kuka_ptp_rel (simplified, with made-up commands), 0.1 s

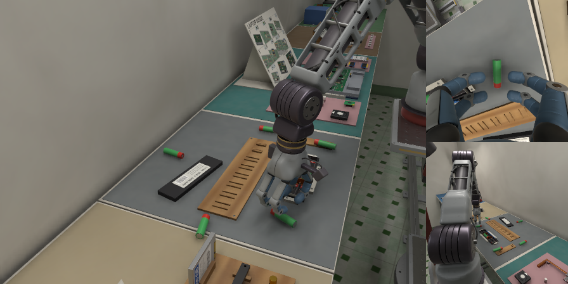R joints -61 47 90 -1 43 -5, 590 544 46, 1 0 -100, 41 91 0, 34, tips 18 -25 131, 18 25 131, -18 25 131, -18 -25 131. Torso joints 408. Base. Camera 459 1222 583, 36 -80 -49, -91 -41 0

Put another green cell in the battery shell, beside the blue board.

PTP_REL {A1 -0.01, A2 0.57, A3 -0.42, A4 0.49, A5 0.25, A6 -0.42}
GRIP(29.2)
SET_thumb({thumb_x 0.0, thumb_y 3.9, thumb_z 0.0})
SET_index({index_x 0.0, index_y -4.2, index_z -0.1})
SET_middle({middle_x 0.0, middle_y -3.8, middle_z -0.3})
SET_ring({ring_x 0.0, ring_y 3.3, ring_z -0.1})
